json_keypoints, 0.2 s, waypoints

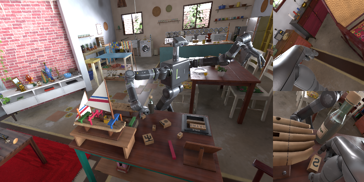R 93 -545 967, -18 1 -98, -12 99 3, 35, tips 15 12 124, 15 81 126, 7 44 74, -10 40 66, -22 39 59. L 567 206 1343, 0 0 -100, -100 0 0, 96, tips 15 12 123, 21 -106 124, 4 -106 125, -13 -107 122, -28 -104 102. Base. Camera 891 -1081 1710, -76 47 -45, 56 82 -10
{"right": {"points": [114.2, -545.2, 1085.4, 96.2, -571.9, 966.6, 89.7, -517.1, 968.1], "thumb": [14.7, 12.4, 124.4], "index": [14.9, 81.2, 125.6], "middle": [6.6, 43.9, 74.5], "ring": [-9.9, 40.0, 66.2], "little": [-21.6, 39.3, 59.0]}, "left": {"points": [566.7, 206.3, 1463.3, 508.6, 206.4, 1343.3, 624.6, 206.5, 1343.3], "thumb": [15.1, 12.0, 123.1], "index": [21.1, -105.6, 124.2], "middle": [4.0, -106.2, 125.3], "ring": [-12.5, -106.9, 121.5], "little": [-28.1, -104.4, 102.2]}, "base": [0.0, 0.0, 0.000]}

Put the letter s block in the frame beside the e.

{"right": {"points": [112.1, -545.2, 1083.3, 95.4, -571.6, 964.2, 88.9, -517.1, 965.7], "thumb": [14.8, 12.4, 124.5], "index": [14.9, 81.4, 125.7], "middle": [6.6, 43.9, 73.7], "ring": [-9.9, 40.0, 66.4], "little": [-21.3, 39.5, 58.4]}, "left": {"points": [567.2, 206.0, 1463.2, 509.1, 206.0, 1343.3, 625.1, 206.0, 1343.2]}, "base": [0.6, 0.4, 0.000]}
